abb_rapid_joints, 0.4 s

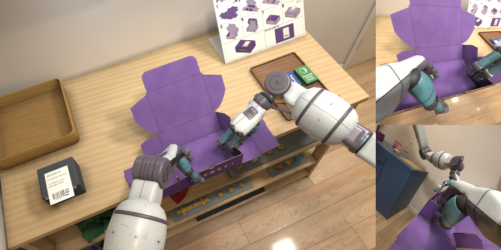R joints 59 22 -38 68 100 -84 -83, 709 -28 852, -10 41 -91, -23 88 42, 15, tips 24 47 148, 29 77 151, 6 87 153. L joints 48 38 -38 98 56 -67 50, 697 125 842, -26 -53 -81, -95 -2 32, 85, tips 21 -3 154, 30 -109 155, 8 -107 153. Torso joints 515. Base. Camera 272 272 1808, 51 -17 -84, -39 -92 -5
T_ROB_R: MoveAbsJ [59.3,21.9,-38.1,68.5,100.2,-83.8,-83.1], vmax, fine, tool0;
T_ROB_R: g_MoveTo 15.1;
T_ROB_R: Set_thumb [24.0,46.8,147.9];
T_ROB_R: Set_index [29.4,77.2,151.2];
T_ROB_R: Set_middle [5.7,87.4,152.6];
T_ROB_L: MoveAbsJ [48.1,37.7,-37.8,97.5,55.8,-67.1,49.8], vmax, fine, tool0;
T_ROB_L: g_MoveTo 84.9;
T_ROB_L: Set_thumb [21.5,-2.6,153.5];
T_ROB_L: Set_index [29.5,-108.6,155.0];
T_ROB_L: Set_middle [8.1,-107.1,152.7];
Set_torso [514.6];
Set_base [0.0,0.0,0.0];

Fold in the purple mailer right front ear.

T_ROB_R: MoveAbsJ [52.0,21.9,-35.2,79.0,95.4,-68.5,-70.9], vmax, fine, tool0;
T_ROB_R: g_MoveTo 48.2;
T_ROB_R: Set_thumb [20.9,17.5,154.7];
T_ROB_R: Set_index [29.4,88.2,155.2];
T_ROB_R: Set_middle [5.7,88.4,154.6];
T_ROB_L: MoveAbsJ [48.2,37.4,-38.1,96.9,56.4,-67.8,50.0], vmax, fine, tool0;
T_ROB_L: g_MoveTo 84.0;
T_ROB_L: Set_thumb [21.4,-4.6,153.7];
T_ROB_L: Set_index [29.5,-108.9,155.0];
T_ROB_L: Set_middle [6.1,-108.4,154.3];
Set_torso [513.8];
Set_base [0.1,0.0,0.0];
